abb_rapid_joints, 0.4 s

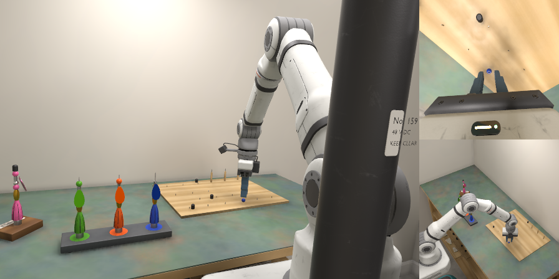R joints 14 44 93 0 44 -70, 629 -139 44, 0 0 -100, 84 -55 0, 24. Torso joints 496. Base. Camera -245 342 376, 92 -36 -15, -35 -93 6
MoveAbsJ [13.7,43.6,92.8,0.0,43.9,-70.5], vmax, fine, tool0;
g_MoveTo 24.1;
Set_torso [495.6];
Set_base [0.0,0.0,0.0];

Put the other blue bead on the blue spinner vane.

MoveAbsJ [13.6,44.3,92.9,-0.1,42.8,-70.2], vmax, fine, tool0;
Set_base [0.2,0.1,0.0];
